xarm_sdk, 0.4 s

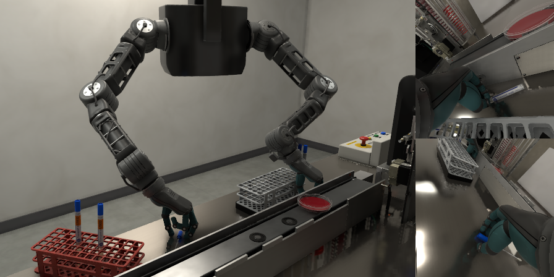R 582 -248 865, 1 2 -100, 45 89 2, 28, tips 15 25 124, 24 68 125, 6 68 126, -10 40 66. L 523 199 874, 1 4 -100, -68 -73 -3, 0, tips 15 -39 123, 21 -51 124, 4 -56 124, -13 -57 121. Base. Camera 1466 -450 1398, -91 29 -28, 30 95 1
right.set_servo_cartesian([581.8, -248.2, 865.3, 178.7, 0.1, 153.4])
right.set_gripper_position(249)
right.move_thumb(15.0, 25.0, 124.4)
right.move_index(23.9, 68.1, 125.3)
right.move_middle(6.2, 68.3, 125.7)
right.move_ring(-10.2, 40.1, 66.1)
left.set_servo_cartesian([523.2, 198.6, 873.8, -178.0, 1.2, -42.8])
left.set_gripper_position(0)
left.move_thumb(15.3, -39.2, 122.9)
left.move_index(20.7, -51.1, 124.3)
left.move_middle(4.2, -56.0, 124.4)
left.move_ring(-12.7, -57.2, 120.9)
base.move(0.0, 0.0, 0.0)

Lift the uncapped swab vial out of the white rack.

right.set_servo_cartesian([580.8, -248.3, 863.4, 178.5, 0.1, 153.4])
right.set_gripper_position(263)
right.move_thumb(14.1, 23.1, 124.4)
right.move_index(23.8, 68.0, 125.3)
right.move_ring(-10.2, 40.0, 65.3)
left.set_servo_cartesian([527.6, 179.8, 907.6, -178.1, 1.0, -43.3])
left.move_thumb(15.3, -39.3, 124.7)
left.move_index(20.9, -49.9, 125.3)
left.move_middle(4.2, -52.9, 125.3)
left.move_ring(-12.7, -53.4, 121.2)
base.move(-0.1, 0.0, 0.0)
